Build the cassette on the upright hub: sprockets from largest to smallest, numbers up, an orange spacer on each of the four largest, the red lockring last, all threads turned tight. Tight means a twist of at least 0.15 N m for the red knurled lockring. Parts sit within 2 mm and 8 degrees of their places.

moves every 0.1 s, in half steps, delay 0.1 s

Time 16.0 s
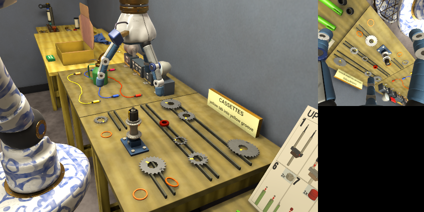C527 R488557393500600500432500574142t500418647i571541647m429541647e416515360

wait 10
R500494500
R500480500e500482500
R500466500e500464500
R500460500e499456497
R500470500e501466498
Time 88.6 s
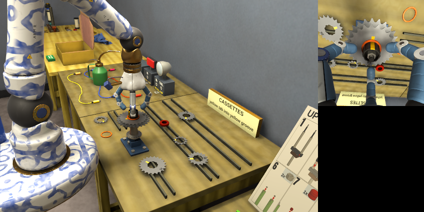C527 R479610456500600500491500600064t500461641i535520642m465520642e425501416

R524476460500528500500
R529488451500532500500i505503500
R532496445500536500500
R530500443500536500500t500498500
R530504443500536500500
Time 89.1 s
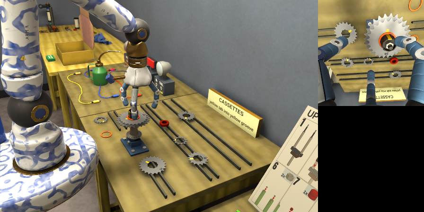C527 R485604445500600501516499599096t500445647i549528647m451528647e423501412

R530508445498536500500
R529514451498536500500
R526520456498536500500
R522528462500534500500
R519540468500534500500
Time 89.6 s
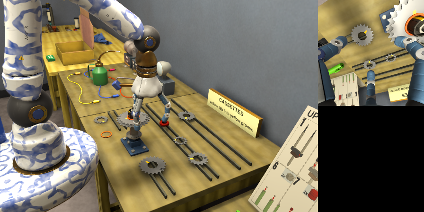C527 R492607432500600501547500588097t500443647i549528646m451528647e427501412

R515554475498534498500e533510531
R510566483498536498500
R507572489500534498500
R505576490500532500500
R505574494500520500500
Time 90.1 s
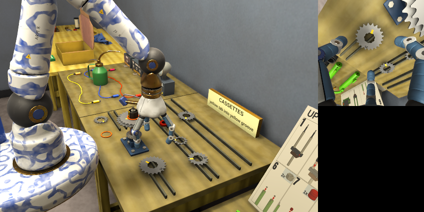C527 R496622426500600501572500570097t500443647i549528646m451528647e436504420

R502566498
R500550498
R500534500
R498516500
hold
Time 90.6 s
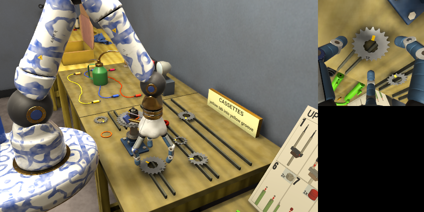C527 R497637425500600500578500563097t500443647i549528646m451528647e448509427

hold
hold
R502510500
R504522498
R506532499
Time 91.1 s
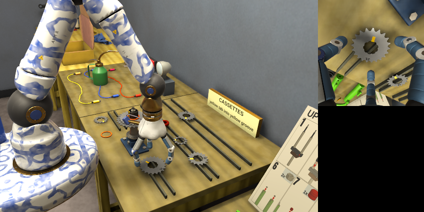C527 R496638425500600501578500563097t500443647i549528646m451528647e449510427

R506534499
R502528500
R500520500498500498500
R500512500
R500504500
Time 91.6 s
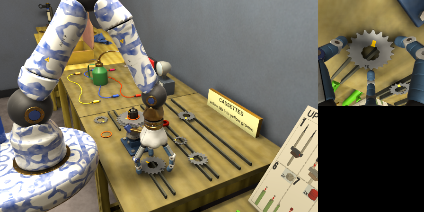C527 R497646425500600500578500563097t500443647i549528646m451528647e455514429

hold
Rt500502499i499499500m501499499
Rt500504500i495497500m504498500
Rt500502500i498499500m501500500
Ri498499500m502499500
Rt500504500i494497500m507496500
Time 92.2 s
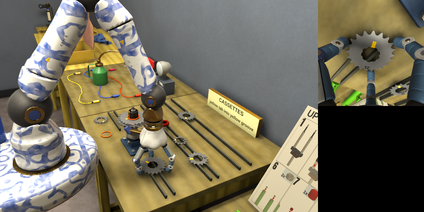C527 R497647425501600500578500563089t500446647i545526646m455526647e456514429

Rt500498500i499500500m500500499
Rt500503500i494497500m504497500
Rt500505500i492495500m506496500
Rm507496500
Rt500506499i492495499m508496499
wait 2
R500498500t500506500
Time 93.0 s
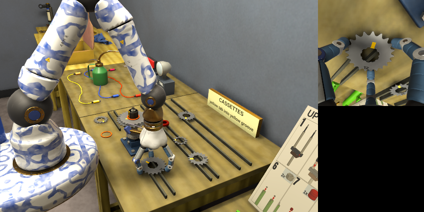C527 R497647425501600500578500563086t500447646i543525647m456525646e456514429

R500488500
R500476500
R500470500
R500472500
R500482500
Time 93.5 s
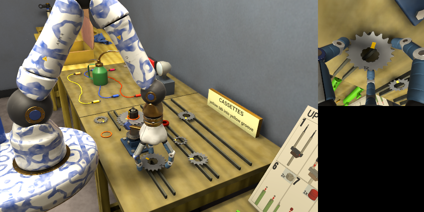C527 R497642425501600500578500563086t500447646i543525647m456525646e452512428

hold
hold
hold
R500488500
R500470500
R500444502500498500500
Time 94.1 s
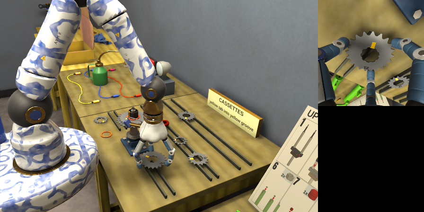C527 R497640425500600500578500563086t500447646i543525647m456525646e450511428

R498422504500494502500
R493410511500482502500
R488406521500470500500
R483406528500462500500
R481410532500462502500
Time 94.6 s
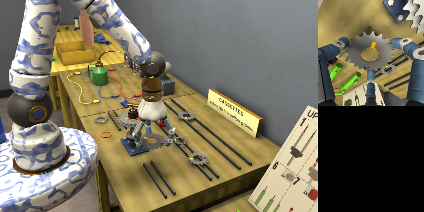C527 R496620427501600500569500572086t500447646i543524647m456525646e435504419

R481428534500464502500
R480446538500466502500
R478464538500466500500
R481476534500464500500
R481486534500462502500
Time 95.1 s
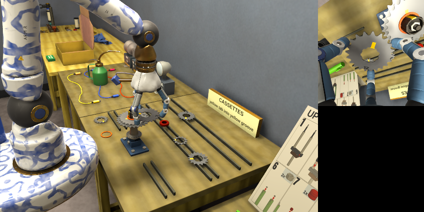C527 R491603436500600500543500590086t500447646i543524647m456525646e424501411

R480490536502462502500
R476494540502462500500
R474498540500464500500
R476500542500462500500
R478504542500462502500
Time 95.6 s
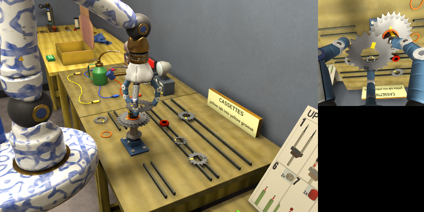C527 R485601446500600500510500599086t500447646i543524647m456525646e422500410

R478508536502462502500
R481516530502466500500
R485528525502478500500
R488536521500488500500
R493536513
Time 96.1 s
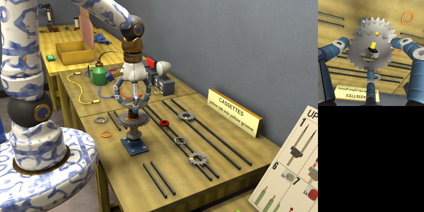C527 R479604455500600500480500598086t500447646i543524647m456525646e423501413

R497530506i492497500
R500518500
hold
hold
hold
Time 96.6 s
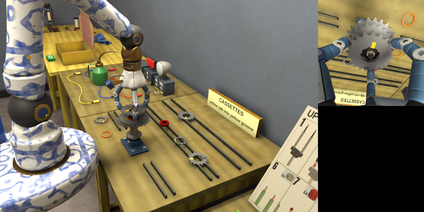C527 R479611456500600500478500598086t500448647i543525647m456525646e425501417

R498498500
R498500500
R498504500
R498510500
R500514500i492495499
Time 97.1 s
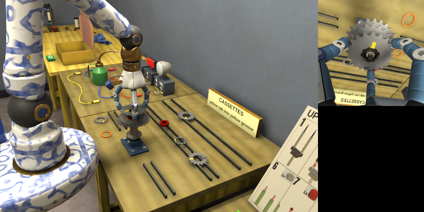C527 R478611456500600500478500598086t500448647i543525647m456525646e425501417

R500516500
R500518500
R500518500
hold
R500504500
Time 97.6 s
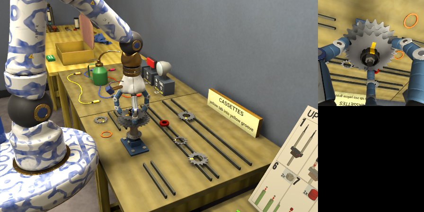C527 R478616456500600500478500598086t500448647i543525647m456525646e427502419

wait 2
Rt500504500i494496499m506497500
Rt500501500i498499500m502499500
Rt500499500i501500500m499500500
Rt500499500i501501500m499501500
Rt500498500i501501500m498501500
Rt500498500i502501500m498501500
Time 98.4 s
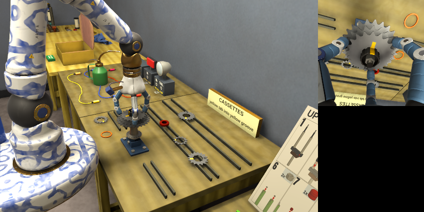C527 R478616456500600500478500598089t500446647i544526647m455526646e427502420

Rt500498500i502501500m498501500
Rt500499500i503502500m498502500
R500498500t500504500i498498500m503499500
R500488500t500510500i492495500m508496500
R500472500t500512499i490494497m511494498
R500448502t500512495i490494493m510494494
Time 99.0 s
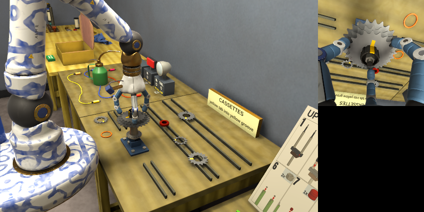C527 R478614456500600500478500598082t500451647i542524647m457525646e427502419

R499432510500502500500t500511491i490494489m510494490
R498440540500512500500t500510490i495497494m505497494
R497462572500524500500t500505494i496498494m504498494
R495488592500532500500m503498496
R495512592500534500500
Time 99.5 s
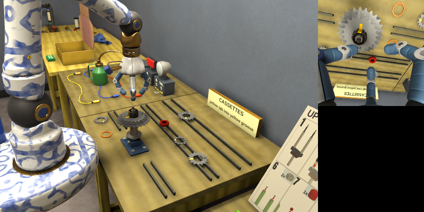C527 R478601467500600500490500599053t500466636i530517636m470518636e424501416

R496540584500528500500t500501499e521518574
R496566576502520500500t500502500i498499499m502499499
R496586564502516500500t500505500i491495496m508495496
R497594550502514500500t500500499i500500499m500501500
R498600544502512498500i502501501m498502501
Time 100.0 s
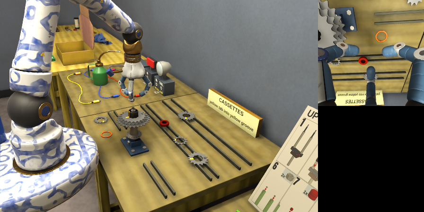C527 R476616486500600499511501599043t500469636i524514632m475514632e430507435

R498602542502512498500
R498596536502512498500
R499586528502510500500m499500500
R498562516
R499540506
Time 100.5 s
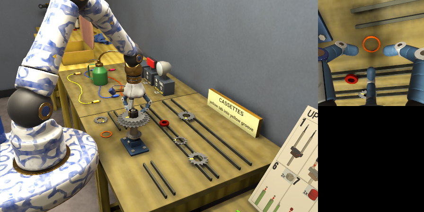C527 R475640496500600500521501598050t500467634i528516634m472517634e437518453

R500518502
hold
hold
hold
hold
R502510498
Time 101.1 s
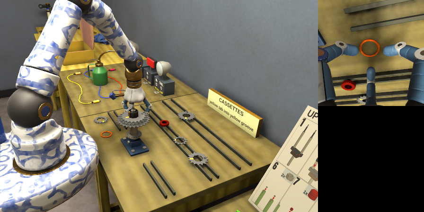C527 R475644497500600500521500598050t500467634i528516634m472516634e439520456

R502520496
R502528496
R500530498498500498500
R500528498
R500522500
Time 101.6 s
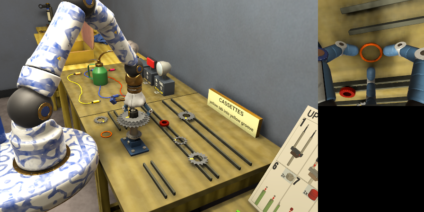C527 R476650496500600500521500598050t500467634i528516634m472516634e441523459

hold
R500506500t500503499i498499499m502499499
Rt500505499i496498499m504498499
hold
Ri496498500m505497500
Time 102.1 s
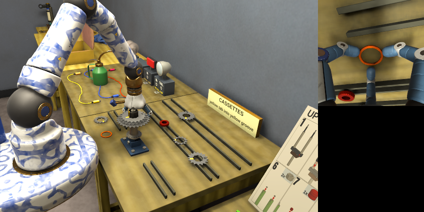C527 R476651496501600500521500598044t500470633i526515632m474515633e441524460

Ri496498500
Ri499499500m504498500
Rt500501500i501500500m504498500
Rt500503499i498499499m502499499
Rt500505498i495497498m504498498
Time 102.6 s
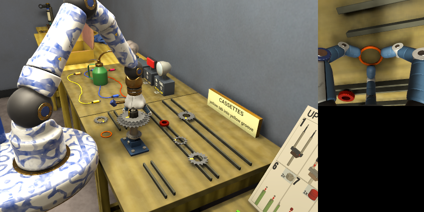C527 R476651496501600500521500598039t500471633i524514632m478513632e441524460

hold
R500500500
R500490500t500504499
R500480500
R498472500i495497498m504497498
R498472498t500504498i494497497m505496497
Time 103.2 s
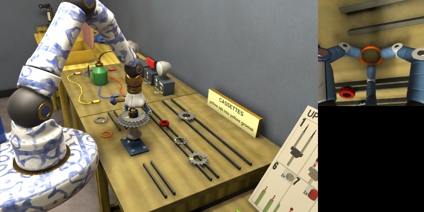C527 R476649496501600500521500598037t500473632i523514632m478513632e441523459

R500482498
Rt500505497i493496496m507496496
hold
hold
R500488500
R500474496
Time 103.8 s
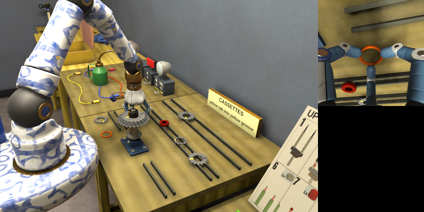C527 R476646496501600500521500598037t500473632i523514632m478513632e439521457

R501450488
R500430478e476462457
R501412468e469456445
R504404464500500502500e470454435
R504400460500500502500e471458431
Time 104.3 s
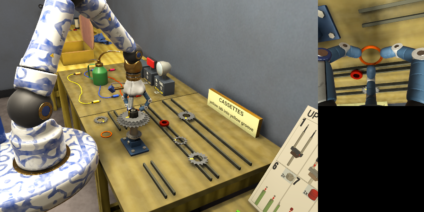C527 R476632492501600500521500598037t500473632i523514632m478513632e435513448

R504402456
R503406448
R504416438
R506436420
R507460408
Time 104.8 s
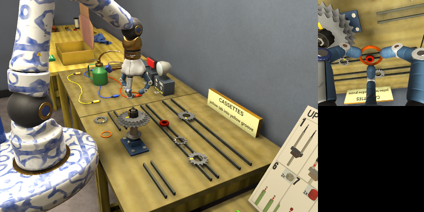C527 R477607479500600501521499598037t500473632i523514632m478513632e427504428

R507488408
R506512420498500502500
R504532442
R501540466
R500538484
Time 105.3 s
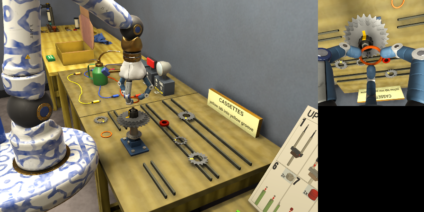C527 R479605458500600500521500598037t500473632i523514632m478513632e423501415

R501530494500500500500
R500516498
R500506500
hold
hold
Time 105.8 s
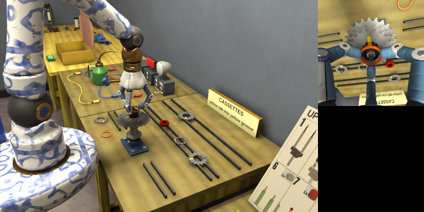C527 R479612456500600500521500598037t500473632i523514632m478513632e425501418

hold
R500500500
R500504500
R500510500
R500516500
R500520500
R500522500t500505498i492497496
